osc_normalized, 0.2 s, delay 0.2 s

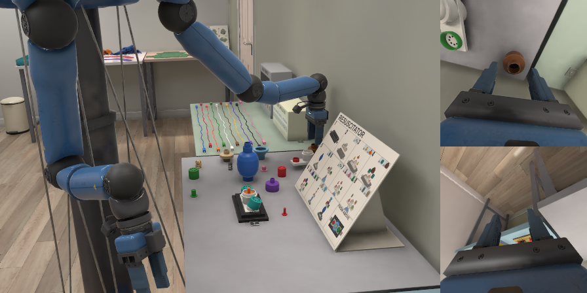R 415 -305 68, 33 -9 -94, -17 97 -15, 52. L 302 745 63, 0 0 -100, -73 69 0, 62. Base. Camera 963 -831 623, -55 77 -33, 82 57 -3

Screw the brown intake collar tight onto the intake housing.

[0.000, 0.000, 0.000, 0.000, 0.000, 0.000, -0.11, 0.001, -0.001, -0.067, 0.006, -0.002, 0.000, -0.32, 0.000, 0.000, 0.000]
